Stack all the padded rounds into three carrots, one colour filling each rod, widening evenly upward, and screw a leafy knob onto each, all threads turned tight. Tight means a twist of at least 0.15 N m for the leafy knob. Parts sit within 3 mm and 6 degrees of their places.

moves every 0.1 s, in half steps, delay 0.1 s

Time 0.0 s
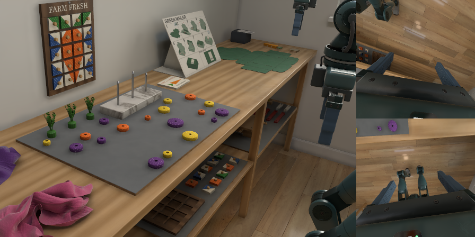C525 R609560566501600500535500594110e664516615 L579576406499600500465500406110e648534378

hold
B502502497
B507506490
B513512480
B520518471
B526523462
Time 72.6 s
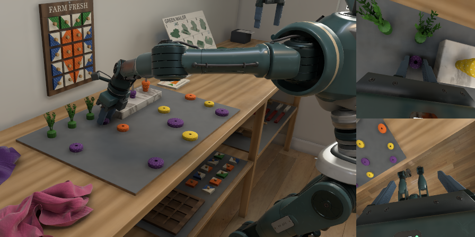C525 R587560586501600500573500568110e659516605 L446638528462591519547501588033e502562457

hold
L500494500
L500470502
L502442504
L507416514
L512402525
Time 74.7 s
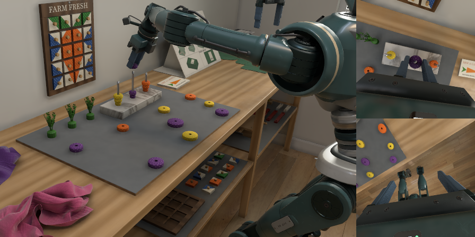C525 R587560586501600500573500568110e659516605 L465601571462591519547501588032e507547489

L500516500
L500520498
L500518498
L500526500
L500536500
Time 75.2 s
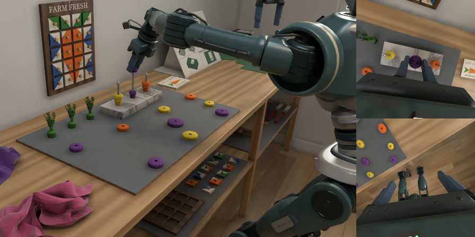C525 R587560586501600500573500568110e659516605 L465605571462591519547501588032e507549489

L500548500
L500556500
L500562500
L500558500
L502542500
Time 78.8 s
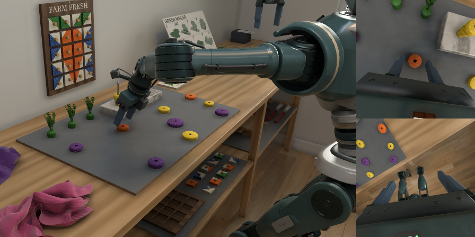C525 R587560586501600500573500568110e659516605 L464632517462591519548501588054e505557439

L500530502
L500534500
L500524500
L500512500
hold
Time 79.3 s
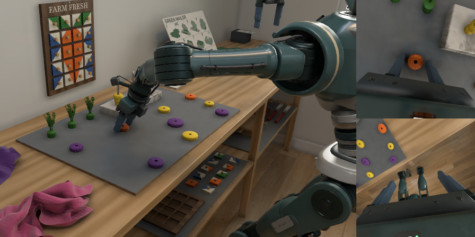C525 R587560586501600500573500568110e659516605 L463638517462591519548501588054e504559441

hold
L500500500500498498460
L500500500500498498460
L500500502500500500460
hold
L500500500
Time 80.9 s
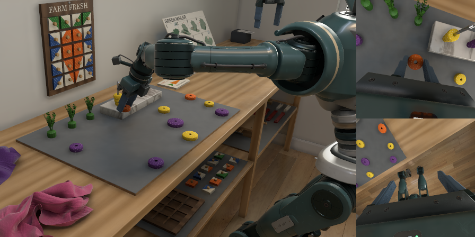C525 R587560586501600500573500568110e659516605 L464620523463591519547501588039e504555441

L514440591e489472577
L515448597e492478589
L517454603e499478594
L517462603
L517468605
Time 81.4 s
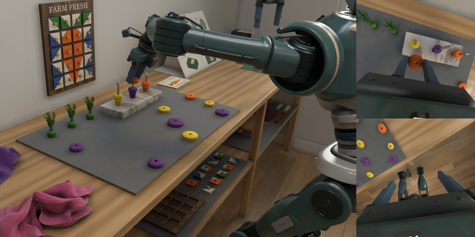C525 R587560586501600500573500568110e659516605 L469605549463591519547501588039e502547463

L518474607
L518482611
L518490609
L518506609
L515524601
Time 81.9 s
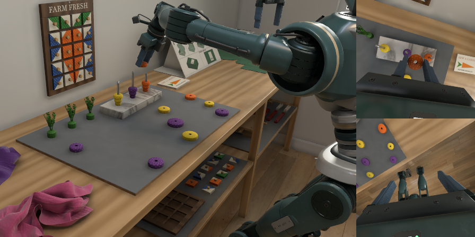C525 R587560586501600500573500568110e659516605 L473600578463591519547501588039e508546492

L511538571
L507540536
L499526510
hold
hold
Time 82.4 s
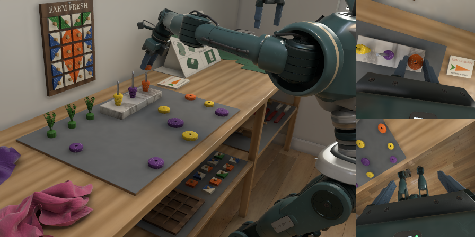C525 R587560586501600500573500568110e659516605 L475608591462591519547501588039e518552509

hold
L500510500
L500518500
L500522500
L500518500
L500518500
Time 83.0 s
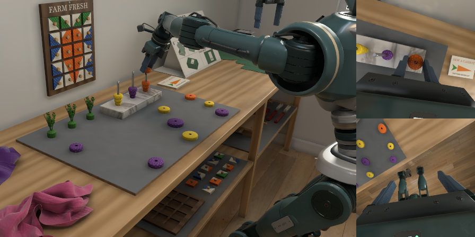C525 R587560586501600500573500568110e659516605 L475611591463591519547501588039e518554509

L500524500
L500532500
L500536500
L500528500
L500520500
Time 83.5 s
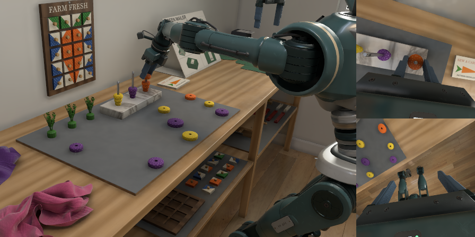C525 R587560586501600500573500568110e659516605 L475618591462591519547501588039e518558510

hold
hold
hold
L500500500500500500513
hold
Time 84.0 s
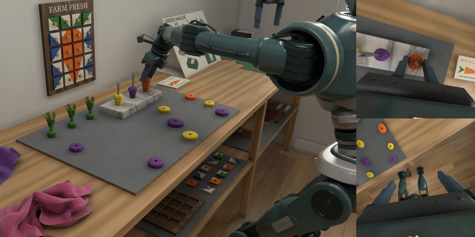C525 R587560586501600500573500568110e659516605 L475620591462591519547501588039e518559510

hold
hold
L502498500
L516486497
L536474493
L566482491500500500503
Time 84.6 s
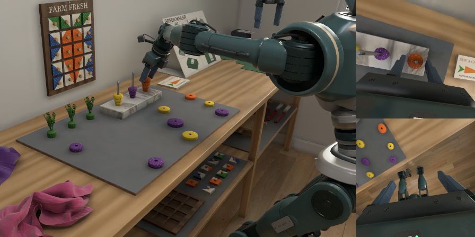C525 R587560586501600500573500568110e659516605 L477619591462591519547501588052e518558509

L593500487
L605510485e491476487
L607514482e495484492
L605518485e502490502
L607522484e507496510
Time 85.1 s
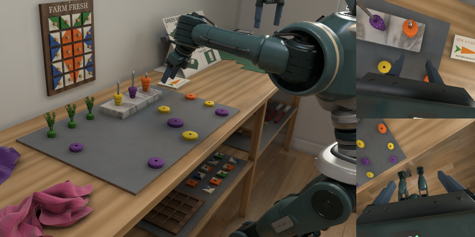C525 R587560586501600500573500568110e659516605 L500618588462590520547501588055e514552504

L605524485
L605526485
L603532487
L597536487
L573536489
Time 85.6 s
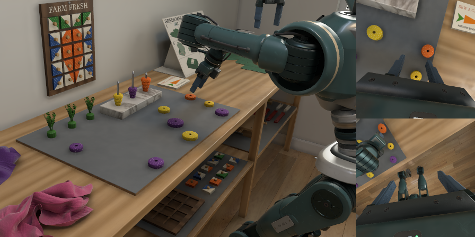C525 R587560586501600500573500568110e659516605 L528625584462590520547500588055e518553509

L544530493
L520520497
hold
hold
hold
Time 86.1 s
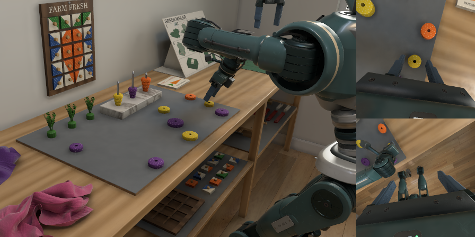C525 R587560586501600500573500568110e659516605 L539632582462590520547501588055e521557513

L500516500
L502532500500502500500
L502534500
L500522500
L500512500
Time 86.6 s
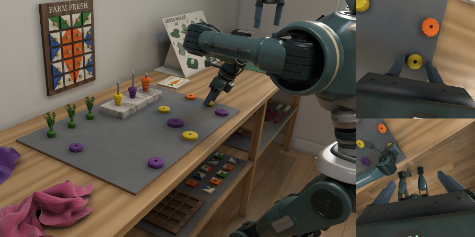C525 R587560586501600500573500568110e659516605 L540637582462590520548501588055e522560513

hold
hold
L500498500500500500460
L500498500500500500460
L500500500500500500460
L500500500500500500460
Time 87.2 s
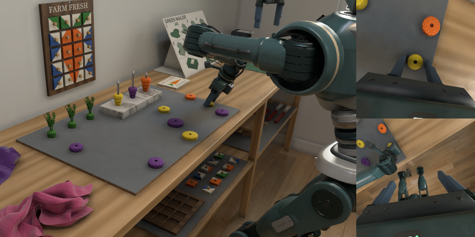C525 R587560586501600500573500568110e659516605 L540638582462590520548501588044e522561514

L500500500500500500490
L500500500500500500490
L498496498500500500490
L492478497
L479456493
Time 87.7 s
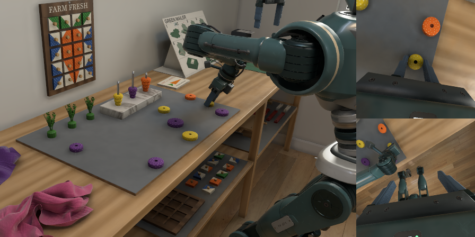C525 R587560586501600500573500568110e659516605 L539637582462590520548501588039e522560513

L455444485
L430444477
L416450470e462460443
L412454468
L412458468
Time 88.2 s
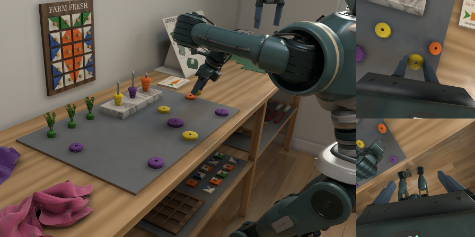C525 R587560586501600500573500568110e659516605 L523624576462590520548500588039e514552503

L410462468
L406466469
L408468468
L408468468
L406468469
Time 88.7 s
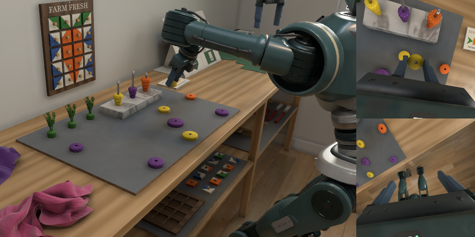C525 R587560586501600500573500568110e659516605 L499614568463591520548500588039e506547486

L405470467e491486457
L405474467e493488460
L405476467
L405476467
L403478467
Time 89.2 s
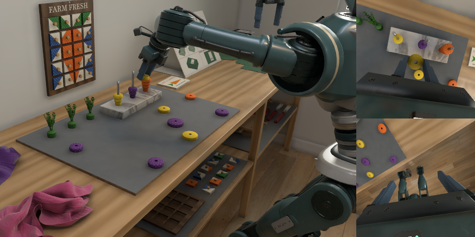C525 R587560586501600500573500568110e659516605 L473606559463591520548500588039e503545475

L408484468
L428496475
L451504483
L475504492
hold
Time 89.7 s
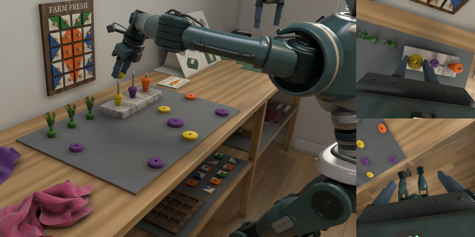C525 R587560586501600500573500568110e659516605 L454604552463591520548501588039e503547472

L500500500
hold
hold
L500508500
L502516500
L502518500
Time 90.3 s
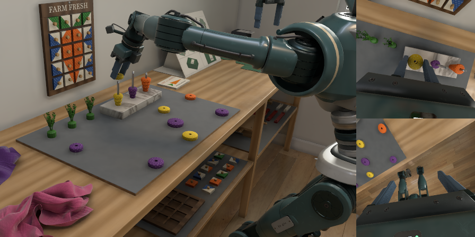C525 R587560586501600500573500568110e659516605 L454606551463591520548501588039e503548472

L500518500
L500526500
L500536500
L500546500
L500552500
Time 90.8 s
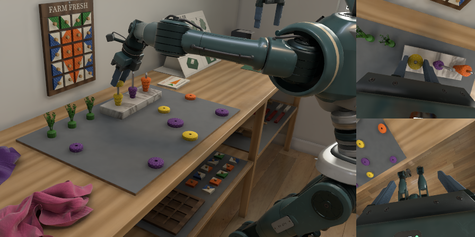C525 R587560586501600500573500568110e659516605 L454613552463591520548501588039e502551472

L500540500
L500524500
L500508500
hold
hold
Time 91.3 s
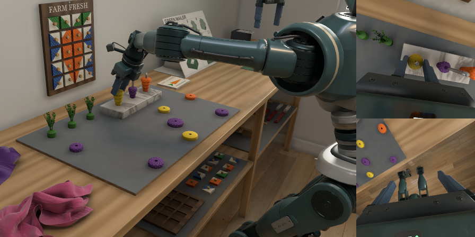C525 R587560586501600500573500568110e659516605 L454620552462591520548501588039e502554473

L500502500500500500513
hold
hold
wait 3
L500494500
L500472500
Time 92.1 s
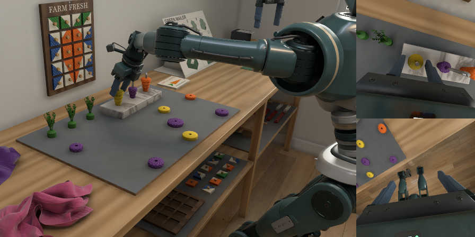C525 R587560586501600500573500568110e659516605 L454621551463591520548501588052e502554473

L498446496
L492434476e498468474
L486438449500500500503e497468452
L478464421
L473494406
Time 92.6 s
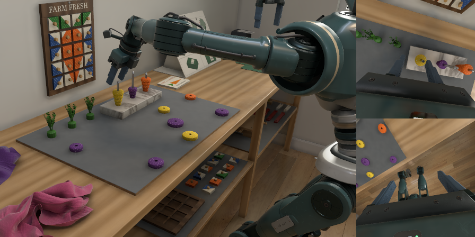C525 R587560586501600500573500568110e659516605 L452607544462590520548501588055e502548467

L471510398
L471516398
L473522400
L473528400498498500500
L473532402
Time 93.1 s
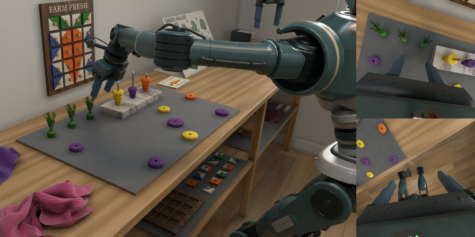C525 R587560586501600500573500568110e659516605 L445611517463591520548501588055e503551444

L473534404
L473538406
L473542408
L476552409
L478558419
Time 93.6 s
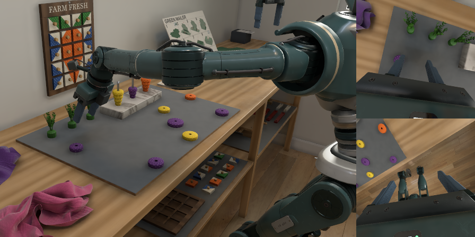C525 R587560586501600500573500568110e659516605 L438621491463591519547501588055e509556429

L484554443
L490544469
L497524490
L500508498
hold
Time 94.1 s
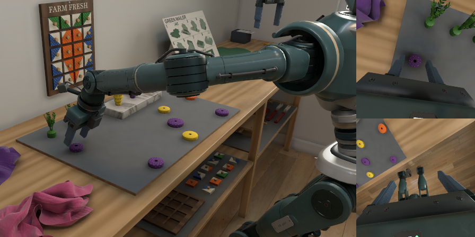C525 R587560586501600500573500568110e659516605 L435632480463591519547501588055e511558425

hold
L500516502
L500532502502500500500
L500534500
L500524498e493498509
L500512500
